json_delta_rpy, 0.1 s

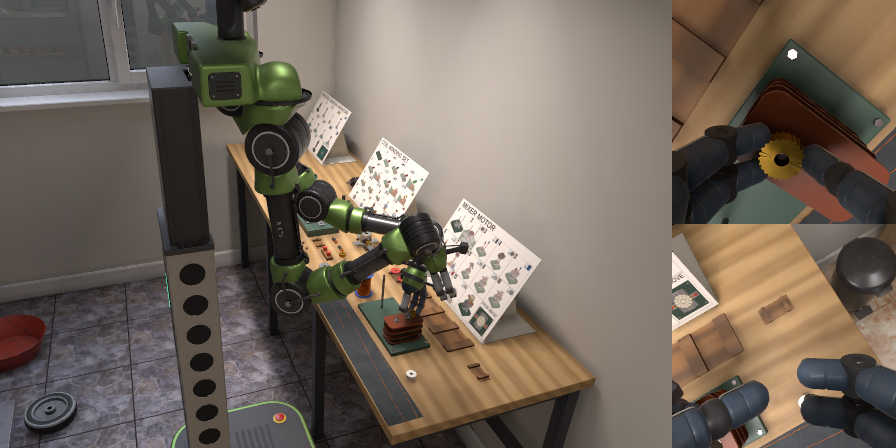R 475 -334 285, 41 -13 -91, -41 -91 -6, 16, tips 0 -17 129, 12 16 131, -12 16 131. L 477 -161 97, 2 0 -100, -84 -54 -2, 18, tips 0 18 144, 12 -17 146, -12 -16 146. Base. Camera -198 -1322 1074, 31 83 -47, 94 -34 3

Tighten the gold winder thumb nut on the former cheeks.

{"left": {"grip": 0.03, "thumb": {"thumb_x": 0.0, "thumb_y": 5.0, "thumb_z": 1.0}, "index": {"index_x": 0.0, "index_y": -3.0, "index_z": 1.0}, "middle": {"middle_x": 0.0, "middle_y": -4.1, "middle_z": 0.1}}}
